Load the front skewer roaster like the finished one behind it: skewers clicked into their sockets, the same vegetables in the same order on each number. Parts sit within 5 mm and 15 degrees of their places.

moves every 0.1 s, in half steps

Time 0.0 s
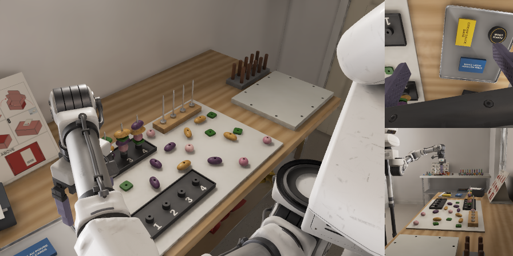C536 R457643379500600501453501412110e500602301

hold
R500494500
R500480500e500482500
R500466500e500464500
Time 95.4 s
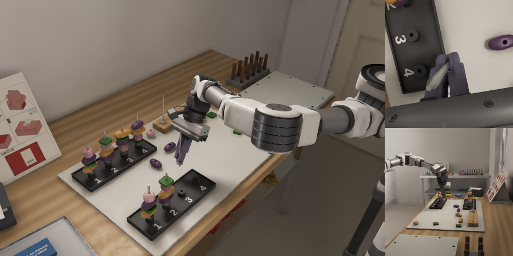C536 R501685461472591468424499565005e551608402

R509506413e545492436
R506508443
R502508474
hold
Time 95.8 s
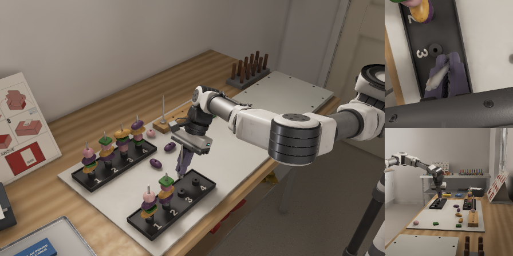C536 R502686451472591468424499564005e558607393

hold
hold
hold
R502500480
R505504460
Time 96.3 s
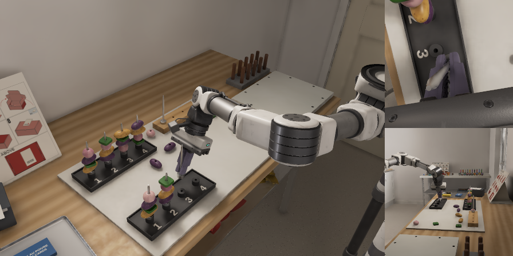C536 R502687450472591468424499564005e559607392

R505510458
R504516470
R503520486
R502520496
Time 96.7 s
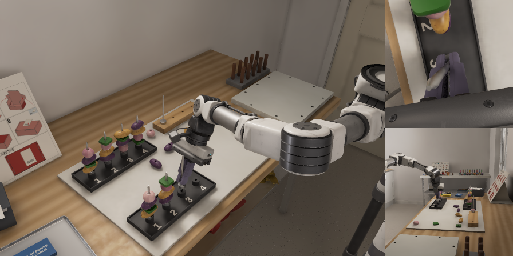C536 R503690443472591468424499564005e562609387

R500520500
R500522500
R500526500
R500526500
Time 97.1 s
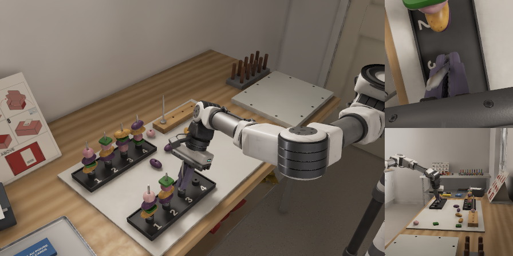C536 R503694443472591468424499564005e562611387

R500532500
R500542500500500498500e494514502
hold
R500536500
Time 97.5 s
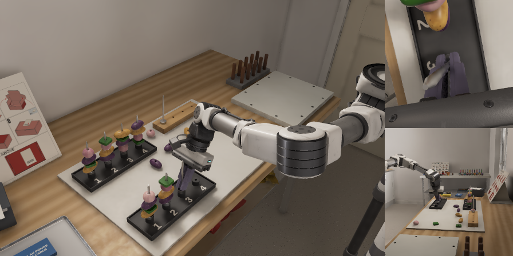C536 R503695443471590467424499565005e561611388

hold
hold
R500522500
R500508500
R500502500
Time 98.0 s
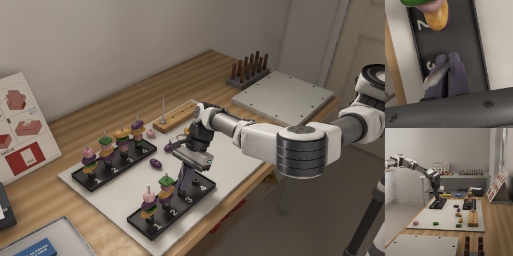C536 R503695443471590467424499564005e561611388

R500496500
hold
hold
R500496500502500500525
hold
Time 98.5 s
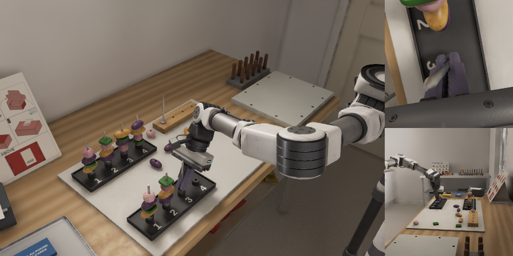C536 R503695443472590467424499565005e561611388

hold
hold
hold
R502502500500500498500
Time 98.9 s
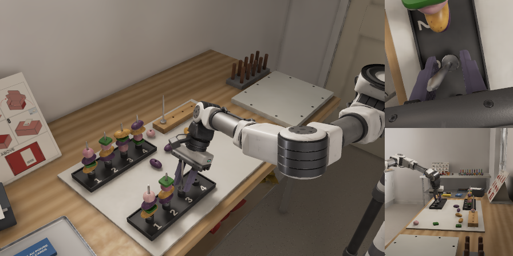C536 R503694443472590468424499565030e561611387

hold
hold
R504492506500500500515
R511478515
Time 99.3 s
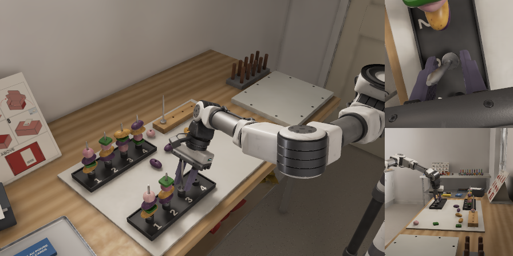C536 R504693444472591468424500564030e561610388

R529472532
R550478554
R568488571e474492532
R574494579e467494543
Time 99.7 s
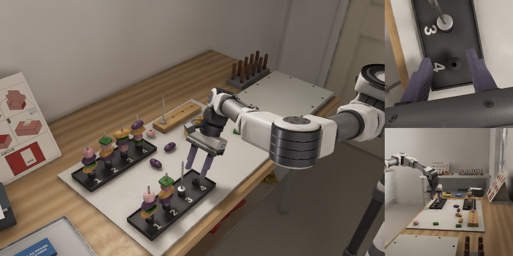C536 R515689456472590468424500565045e558608392

R578498580e462502551
R582500580e460508555
R584500578e459510563
R584500578e457514571
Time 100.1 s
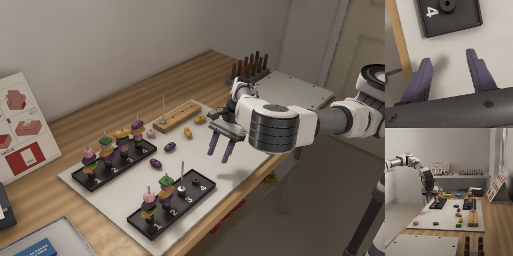C536 R533688473472590468424500565045e550609403

R582500578e458514577
R584502578e459514589
R584502576e466486605
R586502576e470482611
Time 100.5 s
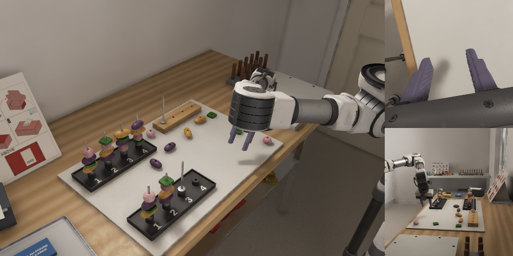C536 R551689490472590468424500565045e541610423

R586500576e479492618
R586500576e487482621
R586502574e495486623
R586502574502500500500e503504622
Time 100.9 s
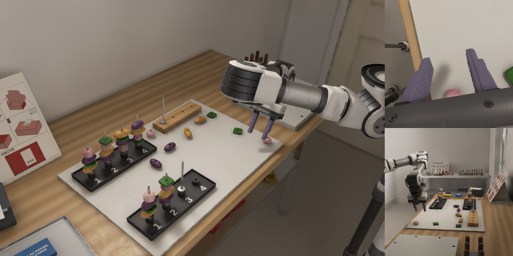C536 R570689506472591468424500565045e538607450

R577504566e508518608
R558504552e510516581
R536502531
R515500515
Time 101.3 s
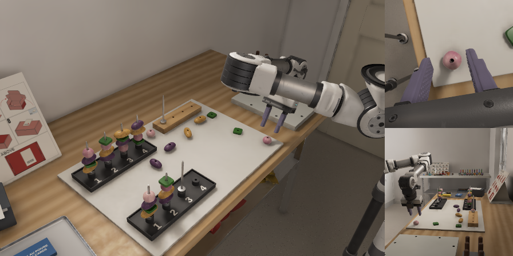C536 R581689516473591468424500565045e540610468

hold
hold
hold
R498522498
R498544498500500500497
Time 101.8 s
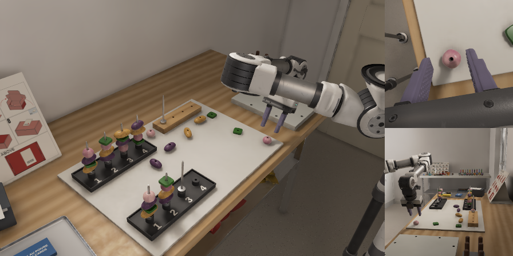C536 R581690516473591468424500565045e540611468

R498554500
R500552500
R500540500500500500497
R500526500e500510506
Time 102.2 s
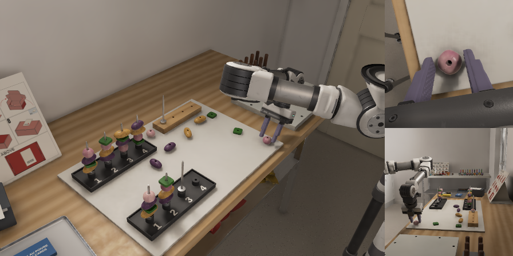C536 R580702515473591468424500565039e540618470

R500514500500500500497
hold
R500500500500500500497
hold
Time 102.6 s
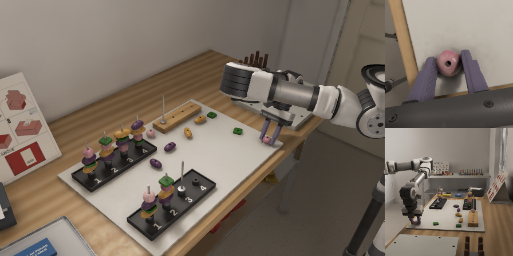C536 R580703515473591468424500565033e540618471

R500500500500500500497
hold
R498496498500500500497
R491476493500500500497
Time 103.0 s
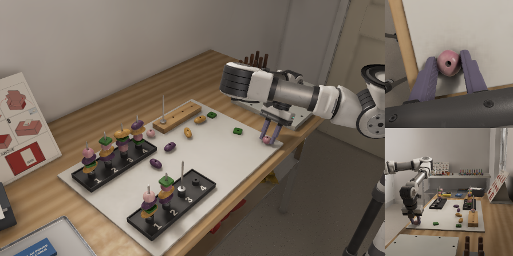C536 R580703515473591468424500565031e540618471

R481456481500500500497
R459450459
R437452439500500500497e492450398
R424454430e497448378
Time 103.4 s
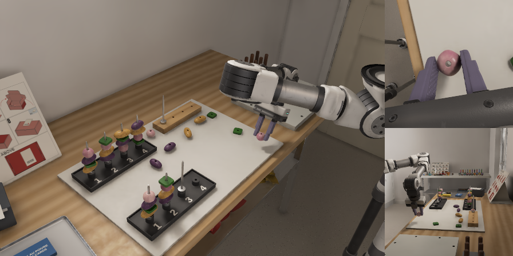C536 R570692505473591468424500565031e538610456

R420458428e509450379
R420462428
R420462428
R420462426
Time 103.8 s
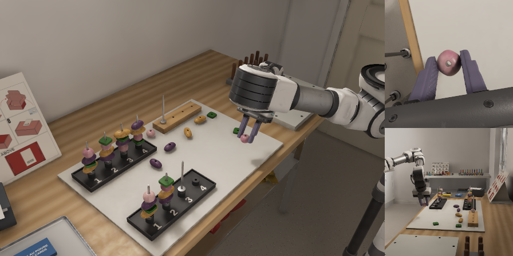C536 R553684490473591469424499565031e542601430

R420464426e540468393
R422466426e547468402
R422466426e545494404
R420464426500500500500e543516408
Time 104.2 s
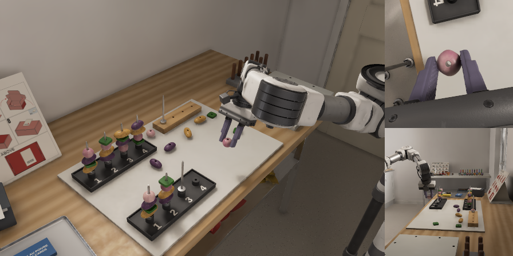C536 R536676474473591469424499565031e551596408

R418464426
R420466426
R420466428
R420468426e539488461
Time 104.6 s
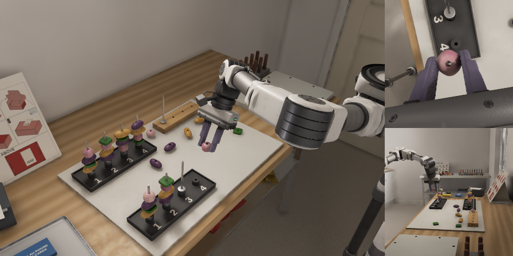C536 R520669460473591469424499564031e561597393

R420470428e534488467
R427474433e526496474
R438480445e517500483
R459492465
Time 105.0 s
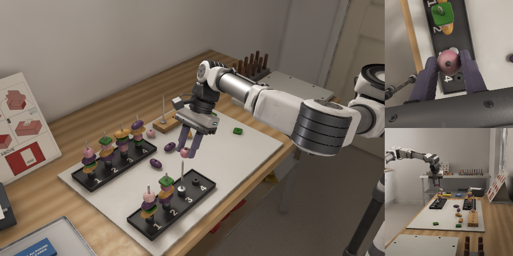C536 R504664444473591468423500564031e567596387

R481500483
R494504494
hold
hold
hold
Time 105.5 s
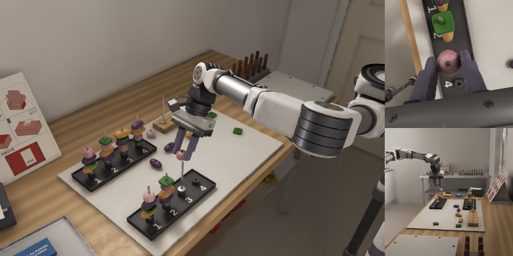C536 R502664443473591468424499564031e567596387

R504504502
R506508502
R506514502
R502524502
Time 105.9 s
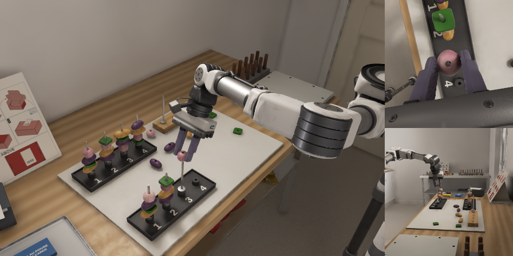C536 R503666443472591468424499564031e567597386

R500552502
R500582500e484538501
R500600500e480544506
R500602500
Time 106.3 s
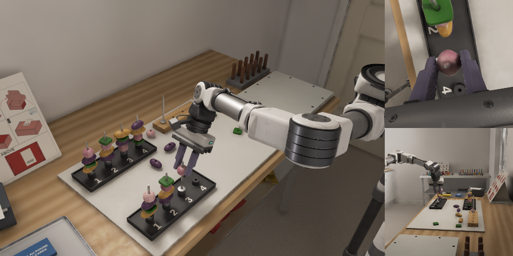C536 R503681443473591468423500564031e564604387

R502578500
R502550500
R500522500
R500508502
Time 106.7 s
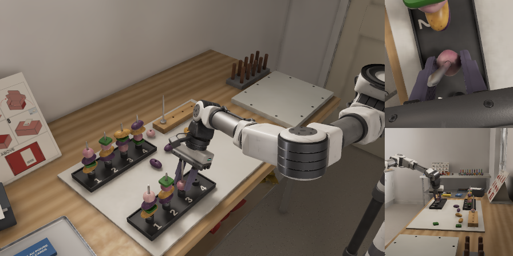C536 R504694443473591468424500564031e562611387

hold
hold
R500498500500500500515
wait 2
R500500500
hold
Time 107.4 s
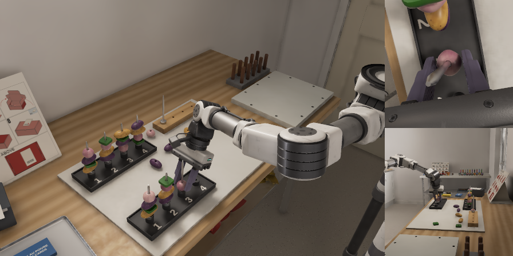C536 R504694443472591468424500564042e561611387

hold
R500498502
R507486508500504500500
R511474515500508500500
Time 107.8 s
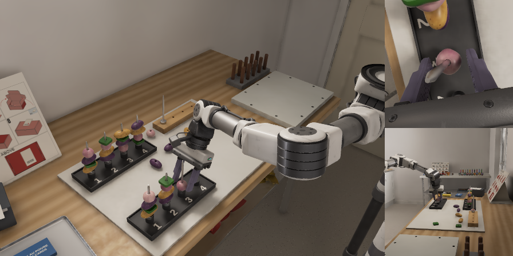C536 R504692444472591468424499565046e562611387

R514474521500520500500
R514484527500530500500
R511488533500534500500
R505490538500536500500e500486504
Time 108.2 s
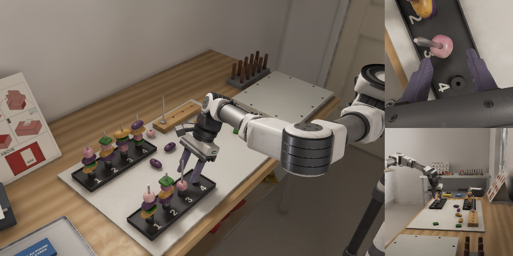C536 R507688450466591474438499578046e563608387

R497494540500538500500e498488504
R491500541500538498500
R481502538500536500500
R475504534500536500500
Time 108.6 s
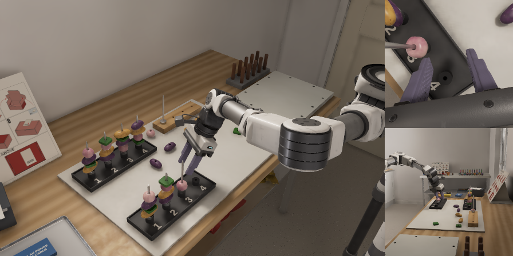C536 R505687458461591484462500592046e562607388

R472506530500538500500
R472508528500538500500
R470506526502536500500
R468506527502536500497e496506502
